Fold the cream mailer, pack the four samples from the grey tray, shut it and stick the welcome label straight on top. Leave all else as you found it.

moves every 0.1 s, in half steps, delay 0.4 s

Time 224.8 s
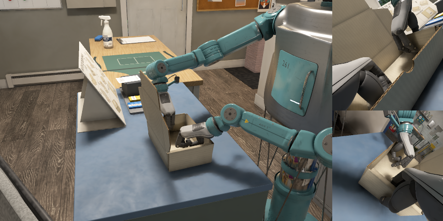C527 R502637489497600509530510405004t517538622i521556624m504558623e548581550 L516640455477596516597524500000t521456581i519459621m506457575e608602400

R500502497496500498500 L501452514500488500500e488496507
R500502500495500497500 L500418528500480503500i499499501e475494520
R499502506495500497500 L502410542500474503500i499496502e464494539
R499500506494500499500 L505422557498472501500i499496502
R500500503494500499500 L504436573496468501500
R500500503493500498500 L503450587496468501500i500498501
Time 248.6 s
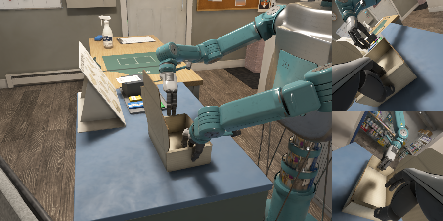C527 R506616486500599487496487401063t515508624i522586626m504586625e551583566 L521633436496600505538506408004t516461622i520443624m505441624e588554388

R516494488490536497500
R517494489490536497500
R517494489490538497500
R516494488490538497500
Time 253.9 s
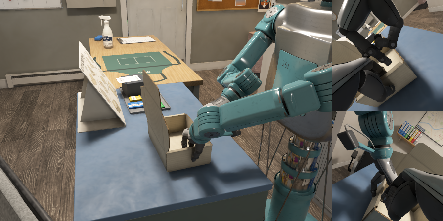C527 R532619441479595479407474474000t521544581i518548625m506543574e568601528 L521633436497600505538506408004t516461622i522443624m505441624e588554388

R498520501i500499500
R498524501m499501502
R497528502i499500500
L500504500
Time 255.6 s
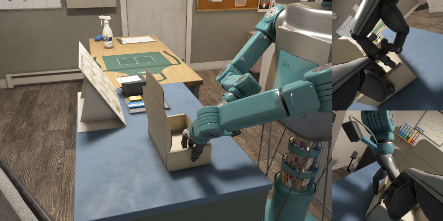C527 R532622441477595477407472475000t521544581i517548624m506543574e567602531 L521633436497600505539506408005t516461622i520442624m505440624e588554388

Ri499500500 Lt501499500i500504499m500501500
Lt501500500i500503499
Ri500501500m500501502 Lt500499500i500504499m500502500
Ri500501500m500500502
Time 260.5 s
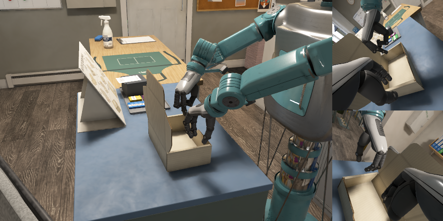C527 R516608463497600493437493423000t521544581i517548624m506543574e548583552 L527611433496600503568505426030t515476624i521431626m504431625e596524383

R500500500
hold
hold
L500500500
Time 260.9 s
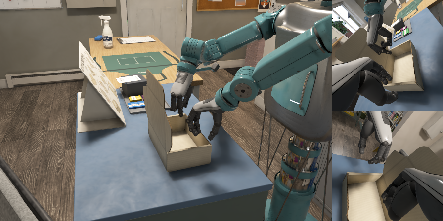C527 R513608461500600499449500414000t521544581i517548624m506543574e547579548 L529608431495600503579506439030t515476624i521431626m504431625e598517385

Le502504496
hold
hold
hold
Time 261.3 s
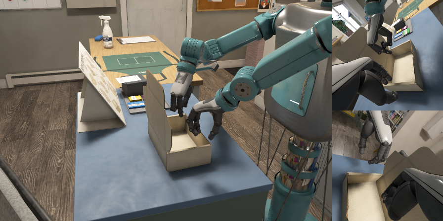C527 R513608461500600499449500414000t521544581i517548624m506543574e547579549 L529608431496600503579506439030t515476624i521431626m504431625e598518385

Ri500499500
Rt499500511i499510503m500500507
Rt498489532i500529505m499508528
Rt495464542i502542503m498534546
Rt495447530i503546497m498556541
Rt497456511i502528496m499548521
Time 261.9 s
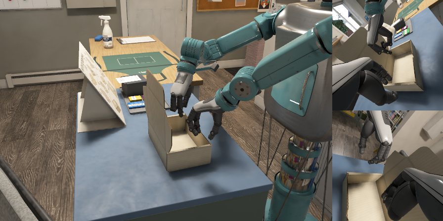C527 R513608461500600499449500414000t521544581i517548624m506543574e547579549 L529608431496600503579505439030t515476624i521431626m504431625e598518384

Rt499477499i503516496m500527504
Rt500491498i502506498m500514499
hold
hold
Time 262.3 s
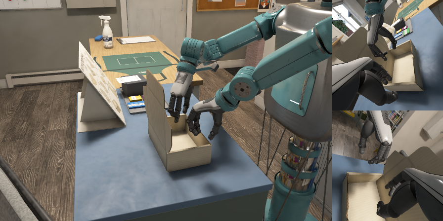C527 R513608461500600499449500414054t516513624i518589628m504574621e547579549 L529608431496600503579505439030t515476624i521431626m504431625e598518384

hold
R500540500
R498578501
R498598501
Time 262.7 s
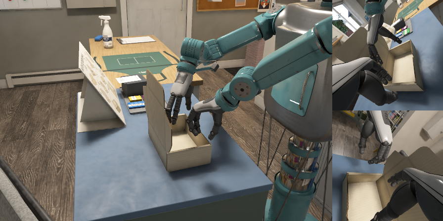C527 R513608461500600499449500414096t515488623i521605624m504605625e547579549 L529608431496600503579505439030t515476624i521431626m504431625e598518384

R498592501
R500584500
R500572500
R498560501
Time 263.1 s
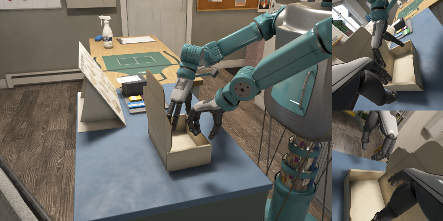C527 R513616461501600500449500414096t515488623i521606624m504606625e549583549 L529608431496600503579505439030t515476624i521431626m504431625e598518384

R498548501
R500536500
R500528500
R501518502
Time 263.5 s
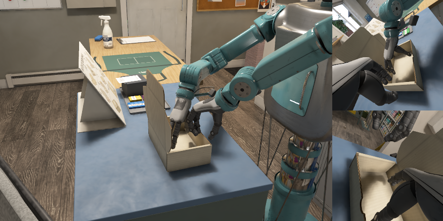C527 R513633461501600499449500414096t515488623i521606624m504606625e553590549 L529608431496600503579505439030t515476624i521431626m504431625e598518384

hold
hold
Rm501502501
L501502504
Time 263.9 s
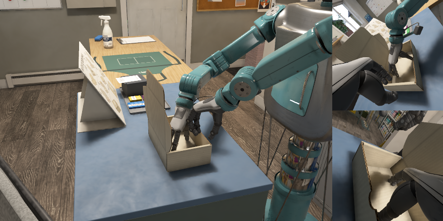C527 R512640461500600498449498414096t515488623i521606624m504605625e555592548 L529608431496600503579505439030t515476624i521431626m504431625e598518384

L500502516506500501500
Rt500501500m500502501 L499504531513502500500
Rm500503501 L500504546523502500500
L499502557530500499500
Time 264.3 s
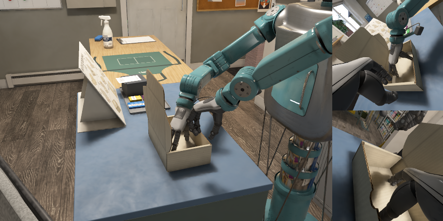C527 R513640461499600498449497414096t515487623i521606624m504605625e555593549 L529608431496600503579506439030t515476624i521431626m504431625e598518385

L498498565534498501500
L496492569540496502500
L495484568545492502500
L491478556548486503500
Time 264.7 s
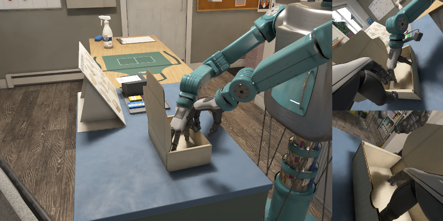C527 R513640461499600497449497414096t515487623i521606624m504605625e555593549 L530608438496599512579511440030t515476624i521431626m504431625e598522383

Rm501504501 L485472540549480504500
L481470521548476503500
Rt500502500 L476472499547472501500e536586474
L472476474544466498500e545590477
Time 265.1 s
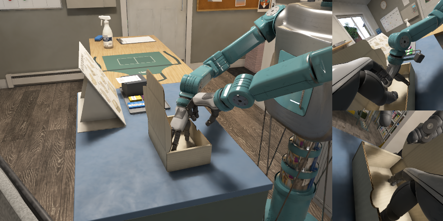C527 R513640461499600497449497414096t515487623i521606624m504605625e555593549 L529606453494592538580527447030t515476624i521431626m504431625e598535379

L472482451539462497500e554586478
Rt500503501m500502500 L474492431533458494500e559578481
Rt500503501 L479504415529458492500e563570483
Rt500504501 L486512404523458490500e566558486
